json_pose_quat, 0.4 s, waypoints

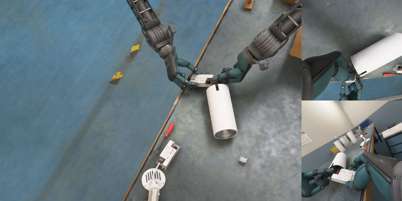R 466 209 32, -5 93 -35, 100 6 2, 34, tips 15 21 124, 24 70 125, 6 70 125, -10 44 56. L 465 286 68, 58 -78 -23, 14 -18 97, 0, tips 11 -42 125, 17 -50 125, 7 -44 68, -10 -41 60. Base. Camera 1242 498 1352, -42 -27 -87, -42 90 -8
{"right": {"position": [0.466, 0.209, 0.032], "rotation": [0.408, -0.560, -0.603, -0.397], "gripper": 0.034, "thumb": [0.015, 0.021, 0.124], "index": [0.024, 0.070, 0.125], "middle": [0.006, 0.070, 0.125], "ring": [-0.010, 0.044, 0.056]}, "left": {"position": [0.465, 0.286, 0.068], "rotation": [0.590, 0.744, 0.246, 0.195], "gripper": 0.000, "thumb": [0.011, -0.042, 0.125], "index": [0.017, -0.050, 0.125], "middle": [0.007, -0.044, 0.068], "ring": [-0.010, -0.041, 0.060]}, "base": [0.000, 0.000, 0.000]}

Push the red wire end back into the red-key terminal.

{"right": {"position": [0.465, 0.209, 0.032], "rotation": [0.407, -0.559, -0.602, -0.399], "gripper": 0.019, "thumb": [0.019, 0.059, 0.110], "index": [0.021, 0.049, 0.118], "middle": [0.006, 0.052, 0.118]}, "left": {"position": [0.465, 0.288, 0.070], "rotation": [0.591, 0.744, 0.246, 0.194], "thumb": [0.015, -0.049, 0.123], "index": [0.018, -0.045, 0.124], "middle": [0.007, -0.044, 0.067]}}
